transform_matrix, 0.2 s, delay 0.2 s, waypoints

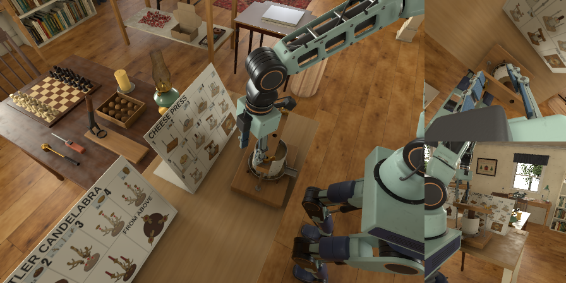R 459 106 257, 0 0 -100, 81 -59 0, 57. Base. Camera 392 502 833, 26 -53 -80, -92 -39 -3
matrix: 0.590 0.808 0.000 0.459 0.808 -0.590 0.005 0.106 0.004 -0.003 -1.000 0.257; gripper: 0.057
base: 0.000 0.000 0.000

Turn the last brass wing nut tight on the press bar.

matrix: 0.587 0.809 0.006 0.461 0.809 -0.587 0.009 0.076 0.011 0.000 -1.000 0.257; gripper: 0.056
